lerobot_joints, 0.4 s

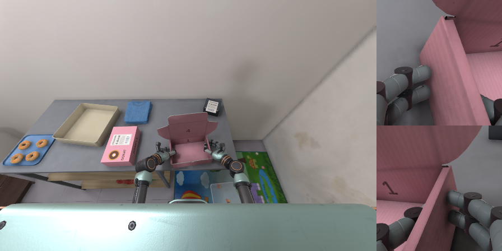R joints -17 0 92 75 -32 18, 480 -112 52, 79 50 -35, 46 -86 -21, 8, tips 0 -10 143, 12 15 147, -12 16 146. L joints -20 -9 103 25 -45 71, 448 114 28, 65 -38 -66, -16 -92 36, 10, tips 0 11 141, 12 -16 146, -12 -16 145. Torso joints 786. Base. Head 0 55. Camera 116 12 762, 58 -1 -82, 0 -100 1
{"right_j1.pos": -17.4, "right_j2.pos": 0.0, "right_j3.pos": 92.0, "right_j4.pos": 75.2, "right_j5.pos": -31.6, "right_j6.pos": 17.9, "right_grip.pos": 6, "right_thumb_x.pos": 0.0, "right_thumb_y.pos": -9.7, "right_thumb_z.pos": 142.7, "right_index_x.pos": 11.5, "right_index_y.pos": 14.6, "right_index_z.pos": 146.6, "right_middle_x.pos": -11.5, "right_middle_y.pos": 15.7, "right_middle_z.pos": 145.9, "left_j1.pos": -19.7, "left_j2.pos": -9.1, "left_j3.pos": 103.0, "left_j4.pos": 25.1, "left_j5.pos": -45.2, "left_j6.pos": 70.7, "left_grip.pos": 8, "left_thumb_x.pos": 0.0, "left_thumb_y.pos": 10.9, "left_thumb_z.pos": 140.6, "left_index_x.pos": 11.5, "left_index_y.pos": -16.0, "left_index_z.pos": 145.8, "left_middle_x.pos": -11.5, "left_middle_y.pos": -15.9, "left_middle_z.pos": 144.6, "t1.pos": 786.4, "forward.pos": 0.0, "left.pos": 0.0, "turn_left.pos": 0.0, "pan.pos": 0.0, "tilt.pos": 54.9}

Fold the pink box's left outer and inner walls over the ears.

{"right_j1.pos": -16.8, "right_j2.pos": 0.1, "right_j3.pos": 90.9, "right_j4.pos": 76.8, "right_j5.pos": -31.9, "right_j6.pos": 16.3, "right_grip.pos": 0, "right_thumb_x.pos": 0.0, "right_thumb_y.pos": 1.3, "right_thumb_z.pos": 137.0, "right_index_x.pos": 11.5, "right_index_y.pos": 7.6, "right_index_z.pos": 144.5, "right_middle_x.pos": -11.5, "right_middle_y.pos": 5.6, "right_middle_z.pos": 143.1, "left_j1.pos": -22.0, "left_j2.pos": -9.4, "left_j3.pos": 101.6, "left_j4.pos": 32.6, "left_j5.pos": -38.5, "left_j6.pos": 60.3, "left_grip.pos": 0, "left_thumb_x.pos": 0.0, "left_thumb_y.pos": -5.4, "left_thumb_z.pos": 132.6, "left_index_x.pos": 11.5, "left_index_y.pos": 6.8, "left_index_z.pos": 136.1, "left_middle_x.pos": -11.5, "left_middle_y.pos": 7.7, "left_middle_z.pos": 136.0, "t1.pos": 784.7, "forward.pos": 0.1, "left.pos": 0.3, "turn_left.pos": 0.0, "pan.pos": 0.0, "tilt.pos": 54.9}
